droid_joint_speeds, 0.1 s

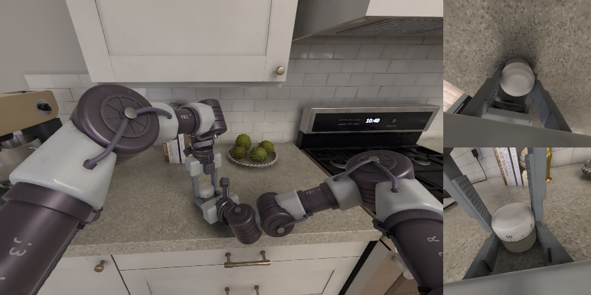R joints 99 26 -123 117 6 -55 -73, 621 30 938, 82 48 -31, 51 -86 0, 61. L joints 122 -8 -137 57 -61 54 6, 614 26 968, -1 0 -100, 51 -86 0, 61. Torso joints 617. Camera 148 -6 1360, 90 -5 -44, -5 -100 0

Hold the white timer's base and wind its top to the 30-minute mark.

[0.00, 0.00, 0.00, 0.00, 0.00, 0.00, 0.00, 0.51, 0.00, 0.00, 0.00, 0.00, 0.00, 0.00, 0.00, 0.50, 0.000]
